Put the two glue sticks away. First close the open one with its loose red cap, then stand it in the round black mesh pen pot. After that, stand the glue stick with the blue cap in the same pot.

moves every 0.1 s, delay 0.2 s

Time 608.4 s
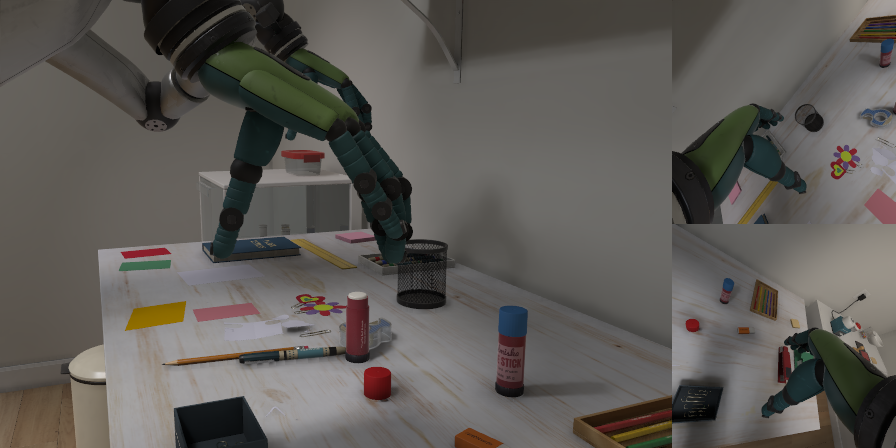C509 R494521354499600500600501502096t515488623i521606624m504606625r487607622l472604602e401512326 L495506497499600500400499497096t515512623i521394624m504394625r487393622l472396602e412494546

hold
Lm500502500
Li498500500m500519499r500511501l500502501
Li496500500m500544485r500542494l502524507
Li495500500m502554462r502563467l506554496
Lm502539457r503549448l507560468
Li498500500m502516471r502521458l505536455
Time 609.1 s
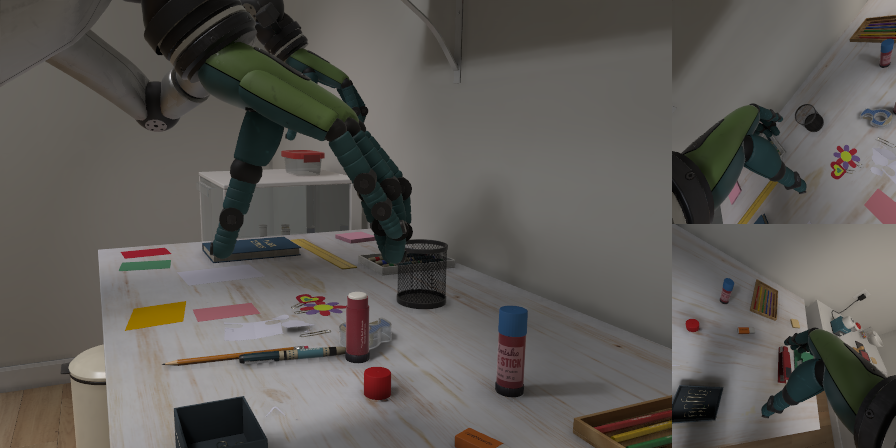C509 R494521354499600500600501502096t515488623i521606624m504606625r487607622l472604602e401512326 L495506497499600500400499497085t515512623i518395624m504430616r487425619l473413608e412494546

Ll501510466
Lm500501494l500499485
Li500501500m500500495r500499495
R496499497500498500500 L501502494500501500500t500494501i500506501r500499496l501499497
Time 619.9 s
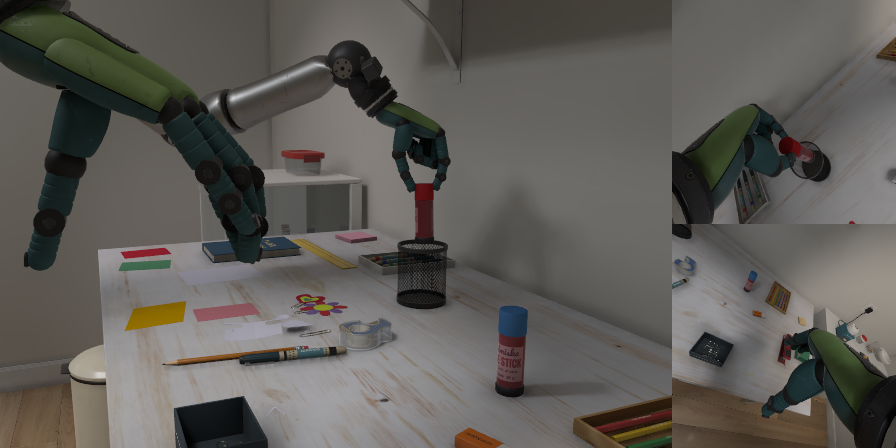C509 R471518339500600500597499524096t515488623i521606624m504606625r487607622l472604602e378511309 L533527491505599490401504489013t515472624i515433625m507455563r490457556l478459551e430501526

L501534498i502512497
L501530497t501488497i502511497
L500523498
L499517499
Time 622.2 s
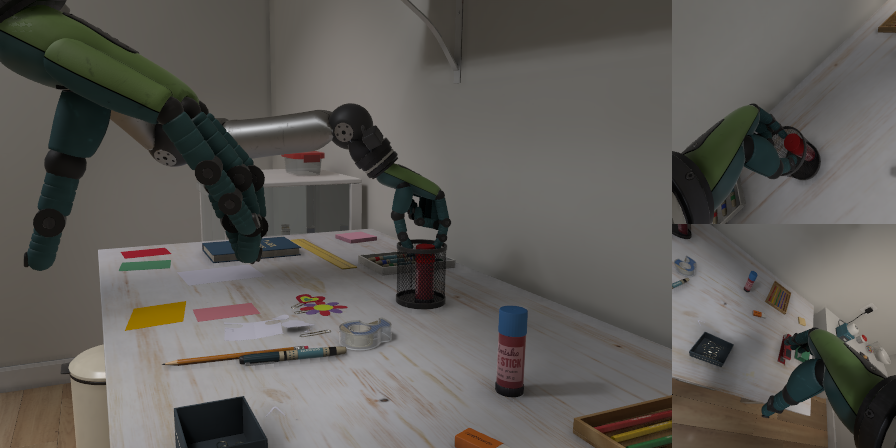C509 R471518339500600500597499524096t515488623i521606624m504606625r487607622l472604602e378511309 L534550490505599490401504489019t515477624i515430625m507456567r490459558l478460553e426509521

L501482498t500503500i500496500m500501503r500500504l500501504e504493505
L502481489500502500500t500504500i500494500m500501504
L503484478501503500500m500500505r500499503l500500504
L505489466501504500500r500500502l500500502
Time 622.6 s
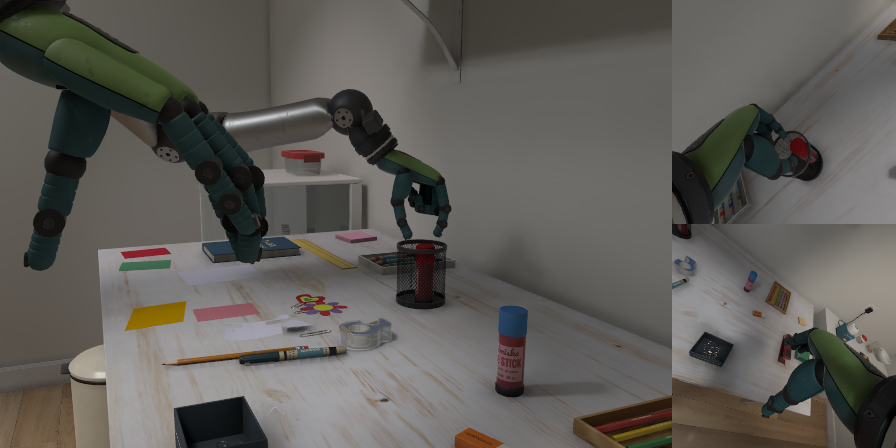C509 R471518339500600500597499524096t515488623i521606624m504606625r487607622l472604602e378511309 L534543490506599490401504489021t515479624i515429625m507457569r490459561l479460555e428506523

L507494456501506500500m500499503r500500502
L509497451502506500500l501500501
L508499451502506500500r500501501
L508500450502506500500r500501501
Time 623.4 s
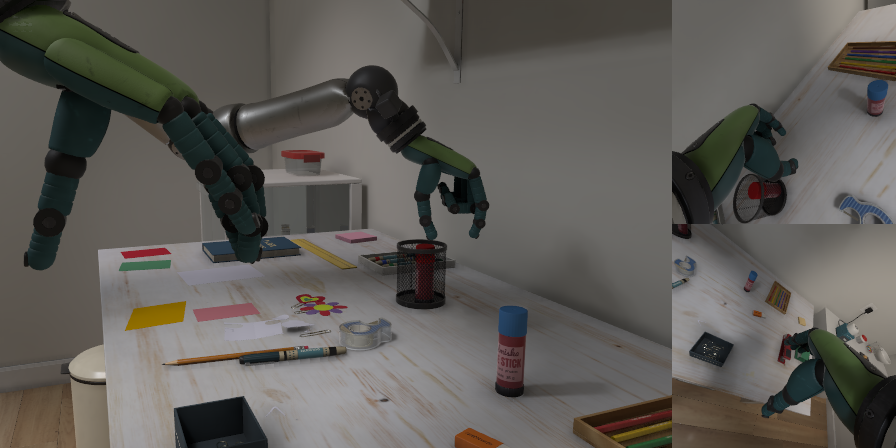C509 R471518339500600500597499524096t515488623i521606624m504606625r487607622l472604602e378511309 L540538454504600493400504505027t515482624i515424625m507456574r490459565l479461560e441505501

L508502451501505500500
L508503449502506500500
L508503452502506499500
L507504459502506499500
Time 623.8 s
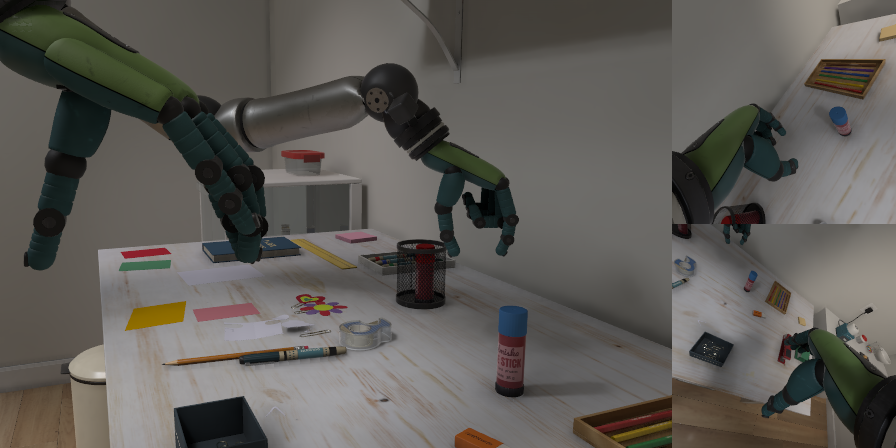C509 R471518339500600500597500524096t515488623i521606624m504606625r487607622l472604602e378511309 L544539432503600495401504514027t515482624i515424625m507456574r490460566l479461560e447501485

L505505466502506500500
L504505475501505500500
L503505483501505499500
L502504492
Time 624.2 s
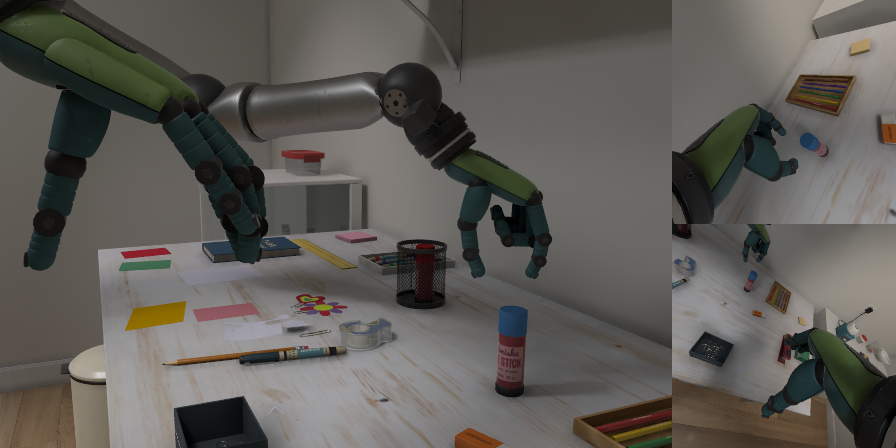C509 R471518339500600500597500524096t515488623i521606624m504606625r487607622l472604602e378511309 L547541414503600498403503523027t515482624i515424625m507456574r490460566l479461560e451494468

L500503497
hold
hold
hold
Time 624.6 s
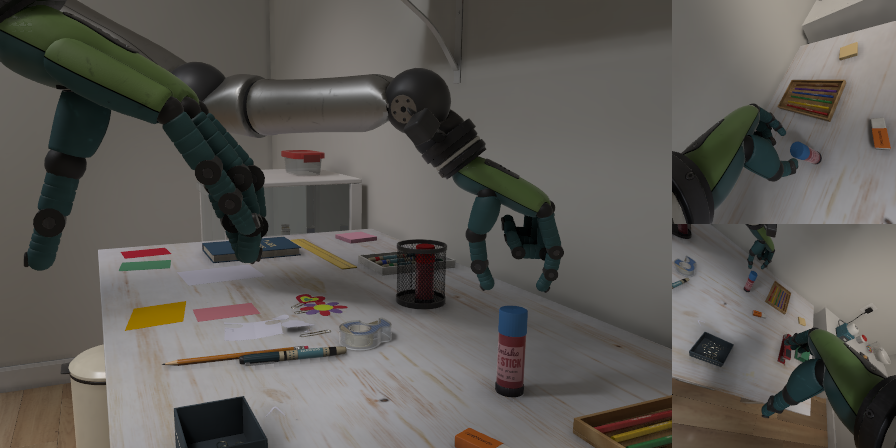C509 R471518339500600500597499524096t515488623i521606624m504606625r487607622l472604602e378511309 L548543409504600499404504527027t515482624i515424625m507456574r490460566l479461560e451492463

L500508499t500498500i500503500
L499515498t501496500i501504500m500500499
L499516499t500498500i500501500m499500500
L500513500t500499500i500501500
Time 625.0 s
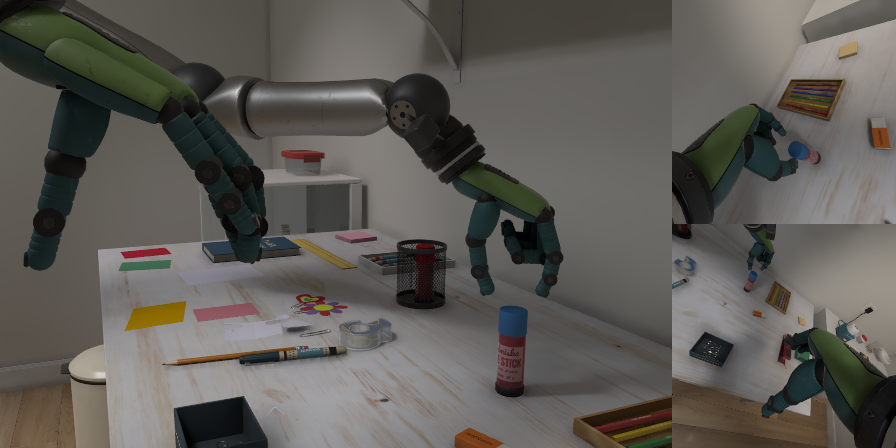C509 R471518339500600500597499524096t515488623i521606624m504606625r487607622l472604602e378511309 L547545409504600499404504527025t515481624i515426625m507456574r490460566l479461560e451492463

L500510500t500495499i500505499m500500499r500500499l500500499
L500506499t500496500i500504500m501500500r500500501l500501500
L500503500t500496500i500503500m500500501r500500501
L500502500t500497501i500503501m500500501
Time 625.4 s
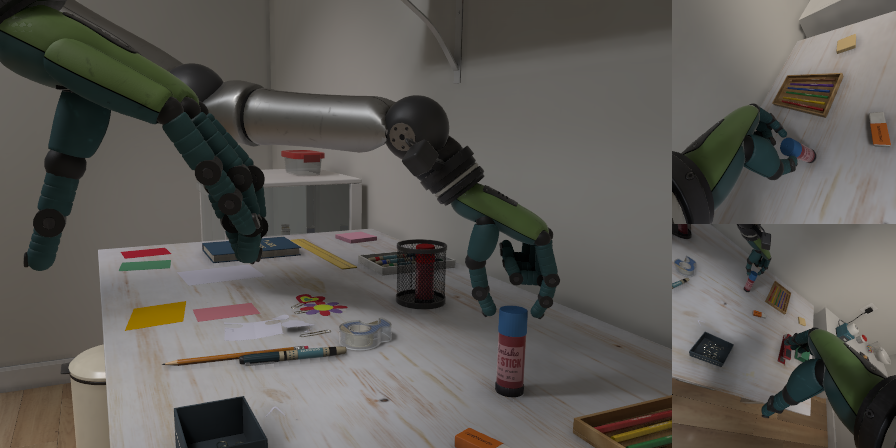C509 R471518339500600500597499524096t515488623i521606624m504606625r487607622l472604602e378511309 L547550409504600499404504527019t515477624i515429625m506457573r490460565l479461559e450492461

Lt500497500i500504500
Lt500496500i500505500
Lt500497499i500503499l500499500
Lt500493498i500506498m500500498r500500498l500499498
L500499500t500489497i501510497m500500497r500500497l501500497
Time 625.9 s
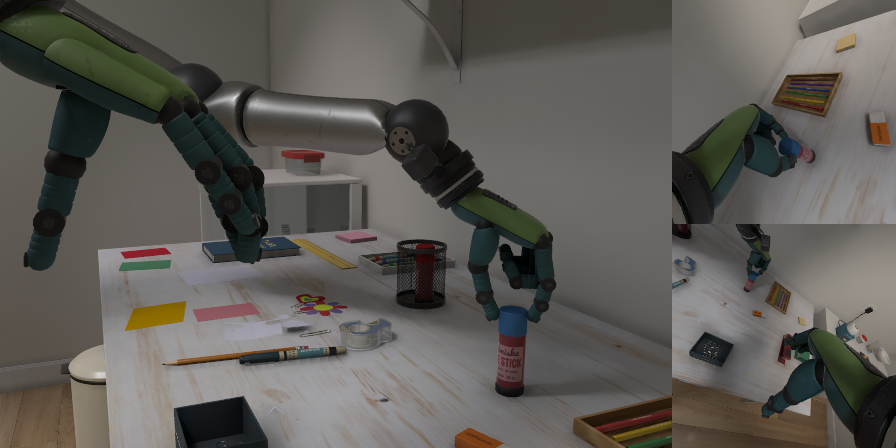C509 R471518339500600500597499524096t515488623i521606624m504606625r487607622l472604602e378511309 L547551409504600499404504527015t515474625i515432626m506457574r490460566l479461560e450492461

L500490501m500500497r500500497l501500497
L500479502t501490498m500500497r500500497l501499497
L499468504500498500500i501510498m500500497r500500497l501500498e505497515
L498460508500496500500t501490498m500500497r500500497l500500498
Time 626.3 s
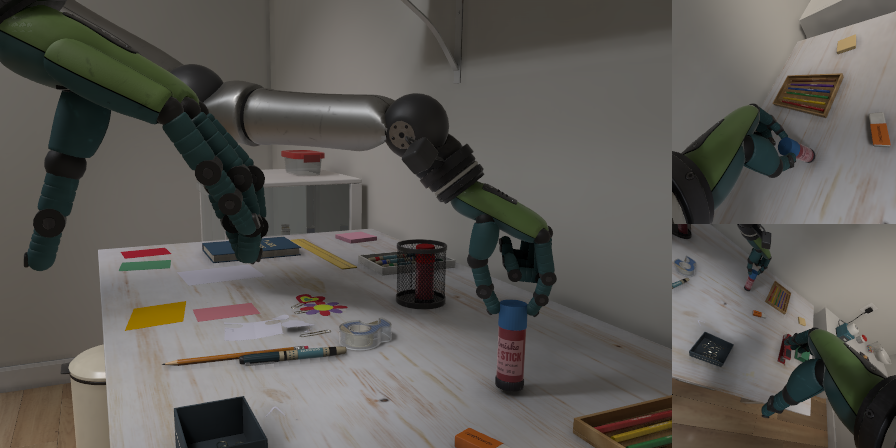C509 R471518339500600500597499524096t515488623i521606624m504606625r487607622l472604602e378511309 L547548409504600499404504527013t515473624i515433625m506457571r490460563l479461557e450493461

L497457517500496500500i502511498m500500497r500500497l500500498
L496458527500495500500t501489497m500500497l500500498
L495467536501495501500m500500497r500499497l500499498
L493475543501495501500m500500497
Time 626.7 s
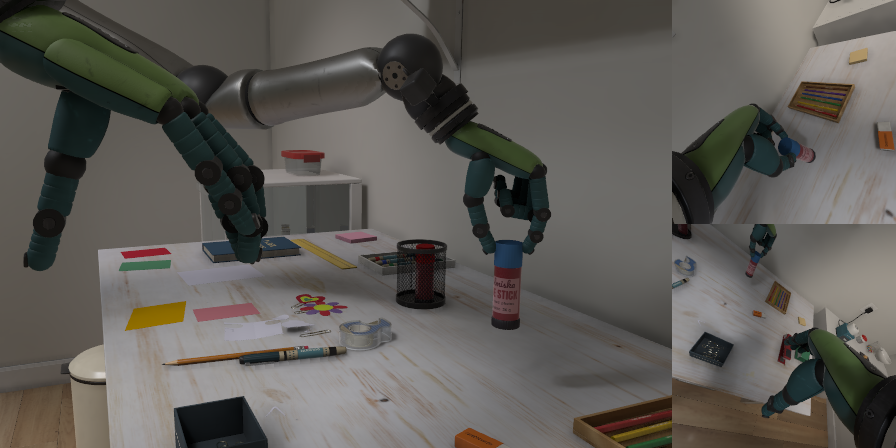C509 R471518339501600501597499524096t515488623i521606624m504606625r487607622l472604602e378511309 L546531415504600499403504522013t515473624i515433625m507456567r490460560l479460554e452492470

L493484548500495500500
L493491551500495500500i501511497m500499498r499499499l500499499
L492497551501495501500
L492499552501495501500
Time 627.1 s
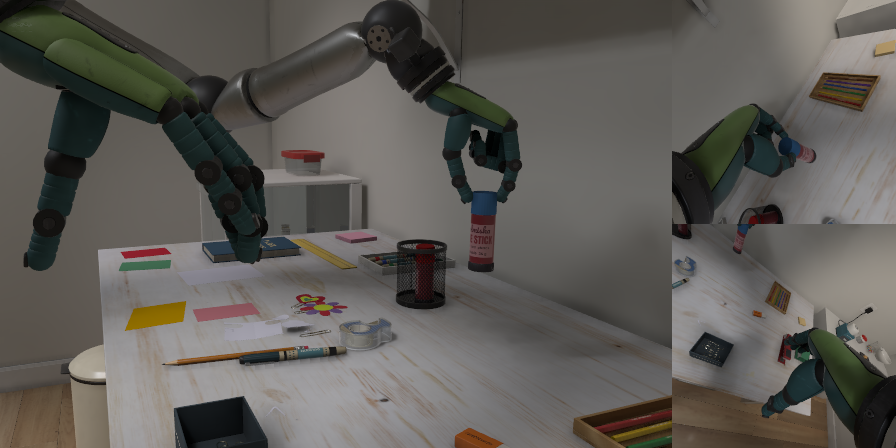C509 R471518339501600501597499524096t515488623i521606624m504606625r487607622l472604602e378511309 L543521434505600500401505514013t515472624i516433626m507456564r490459557l479459552e451495485

L492500551500496500500r500499499e488504538
L493500551500496500500
L493500552501495500500
L492500552501495500500
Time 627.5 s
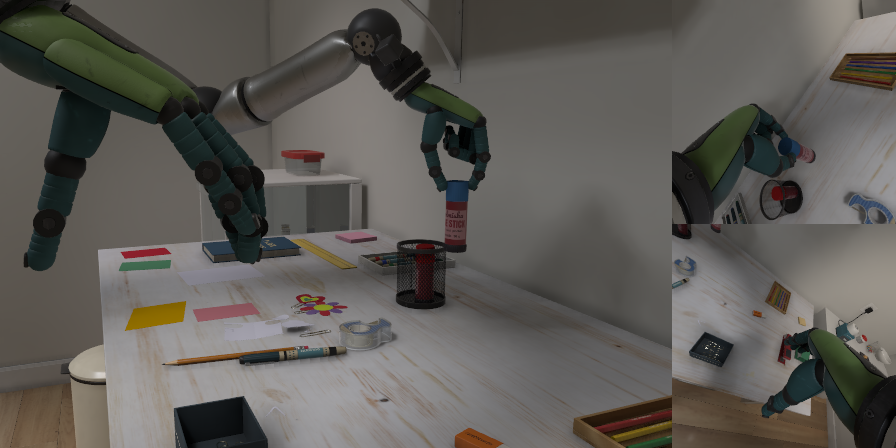C509 R471518339501600501597499524096t515488623i521606624m504606625r487607622l472604602e378511309 L539521457504600501400504507013t515473624i515433625m507455563r490458556l478459551e446498502

L492501551500495500500
L493501549500495500500
L494500544501495500500
L494501536501495501500
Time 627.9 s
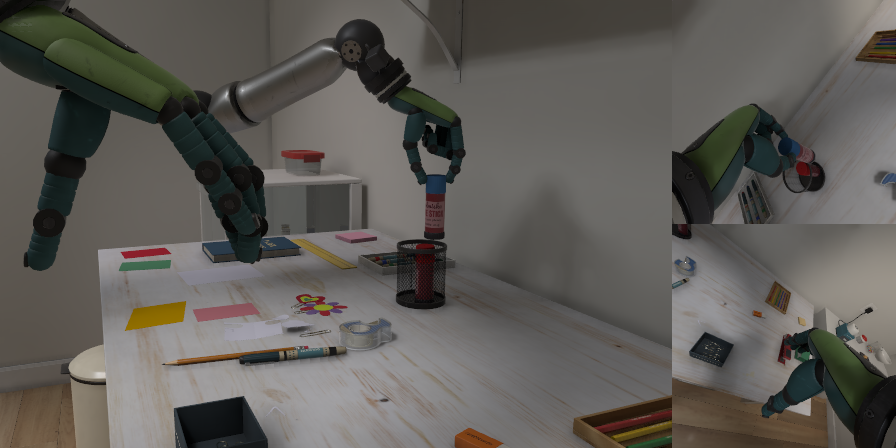C509 R471518339501600501597499524096t515488623i521606624m504606625r487607622l472604602e378511309 L536521480505600502400505499013t515473624i515433625m507455563r490458556l478459551e439499516

L496501526500495501500
L498501516500495500500
L499501509
L499501505
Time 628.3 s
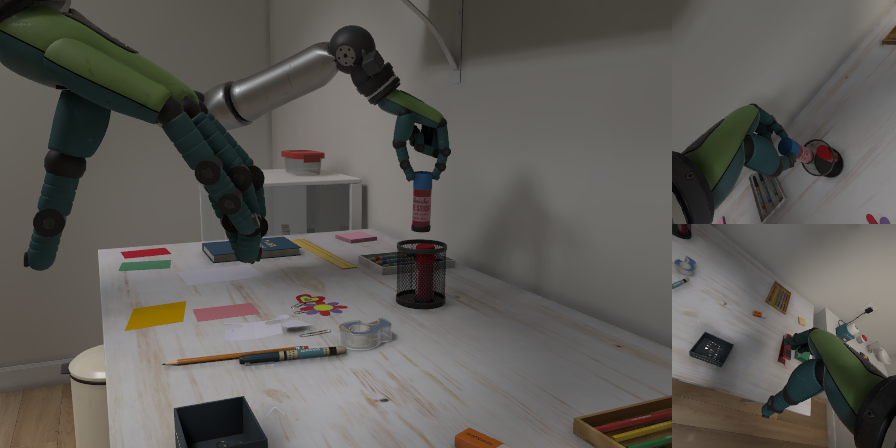C509 R471518339501600501597499524096t515488623i521606624m504606625r487607622l472604602e378511309 L534521494504600503400504492013t515473624i515433625m507455563r490458556l478459551e433499525

L500501502
hold
L500500500
hold
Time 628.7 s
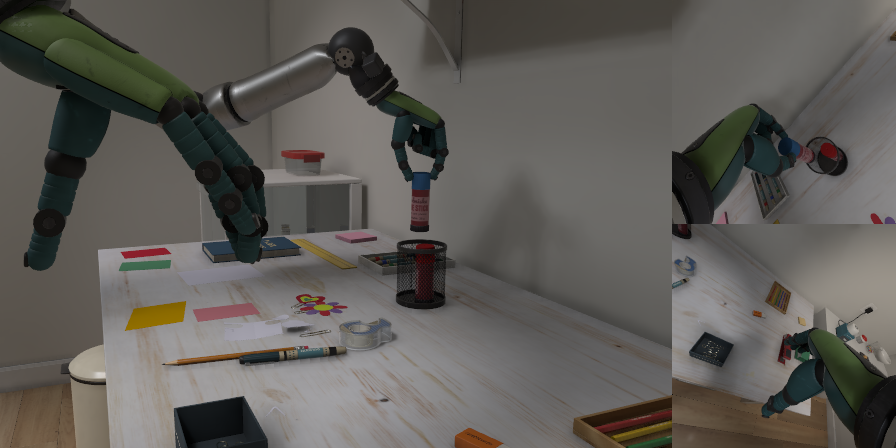C509 R471518339500600500597499524096t515488623i521606624m504606625r487607622l472604602e378511309 L533522496504600503401504490013t515473624i515433625m507455563r490458556l478459551e432499526

hold
L499506497503499499500
L498513494505498498500
L499520495503498498500
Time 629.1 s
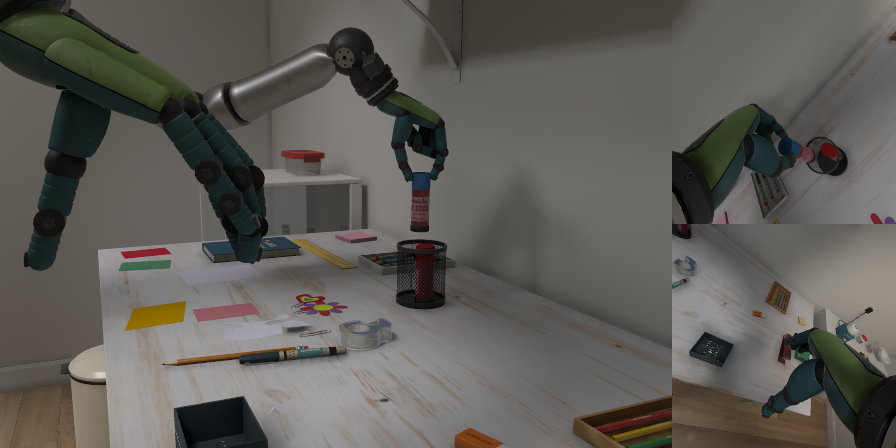C509 R471518339500600500597499524096t515488623i521606624m504606625r487607622l472604602e378511309 L533522496504600504401505490013t515473624i515433625m507455563r490458556l478459551e432499526

L500524499501499499500
L500531501e494507500
L500534500
L500534500
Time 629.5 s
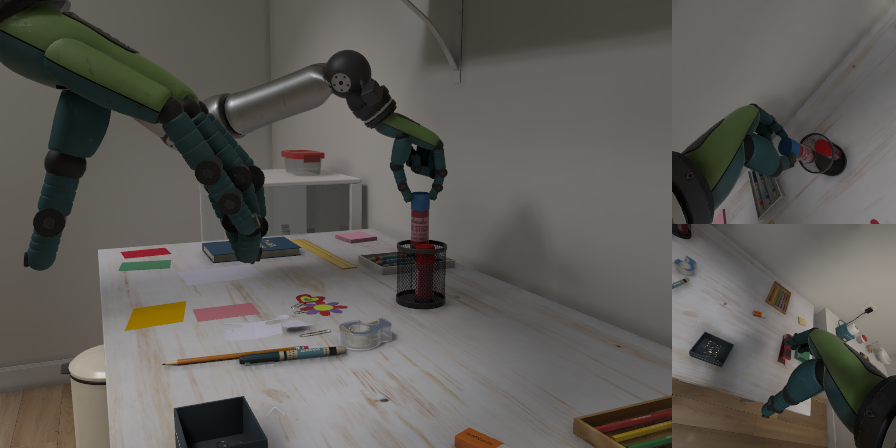C509 R471518339500600500597499524096t515488623i521606624m504606625r487607622l472604602e378511309 L533532495506599508401507488013t515473624i515433625m507455563r490458556l478459551e431502524

L500531500
L500522499
L500516500
L500511500
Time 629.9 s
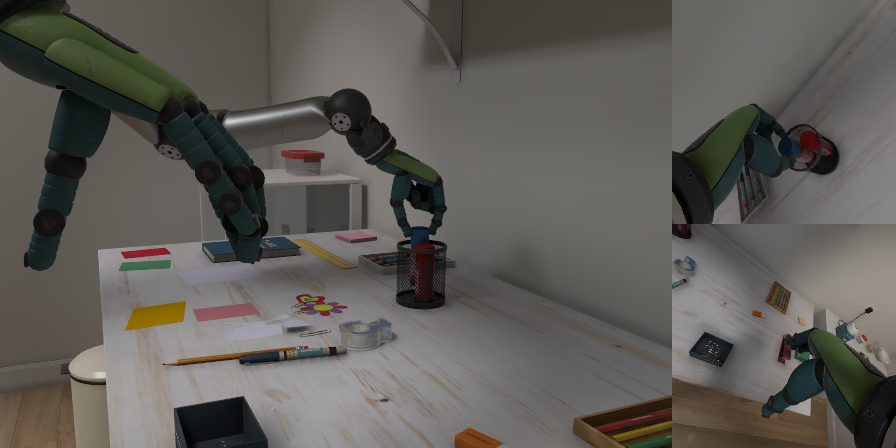C509 R471518339500600500597499524096t515488623i521606624m504606625r487607622l472604602e378511309 L533546494506600508401507488013t515473624i515433625m507455563r490458556l478459551e428506523

L500508500
L500504500
hold
hold
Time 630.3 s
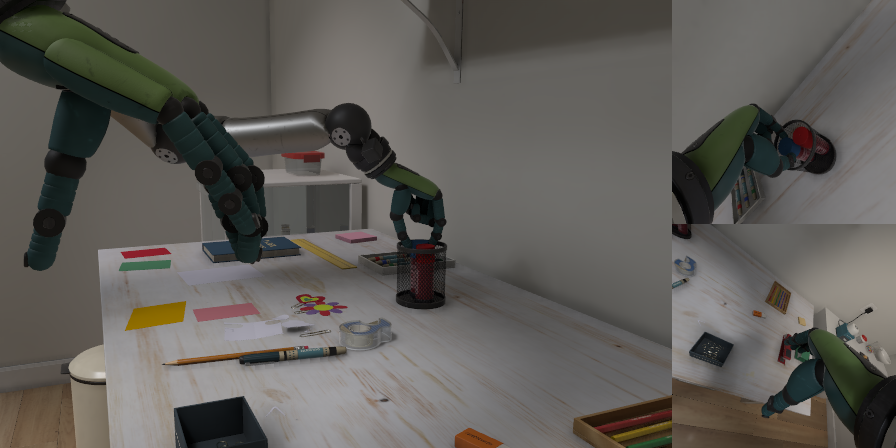C509 R471518339500600500597499524096t515488623i521606624m504606625r487607622l472604602e378511309 L533550495506599508401507488013t515473624i515433625m507455563r490458556l478459551e427507522

Lt501495499i501505499
L500500500t500501500i500501500
Li500499500
Lt500501500i500499500
Lt500502500i500498500
Li500498500
Lt500502500i500498500
L500499499t500502500
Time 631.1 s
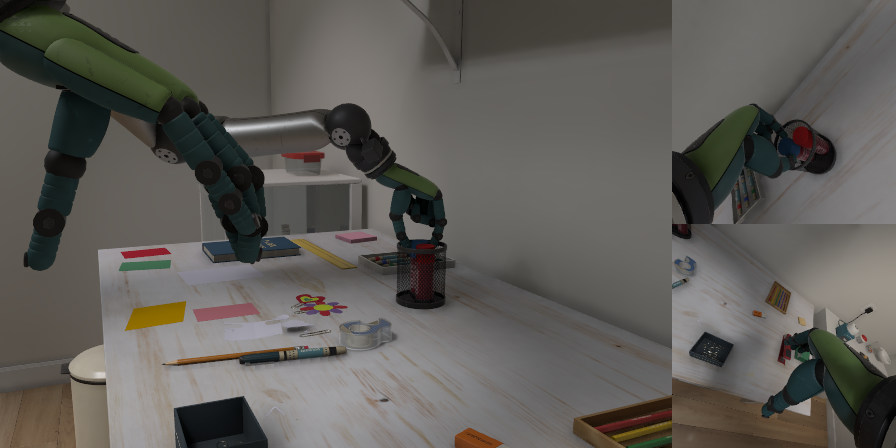C509 R471518339500600500597499524096t515488623i521606624m504606625r487607622l472604602e378511309 L533550495506599508401507488017t515475624i515431626m507455563r490458556l478459551e427507522

L500498500t500502500
L499495500t500502500
L499492500
L500487500m500500501r500500501l500500501
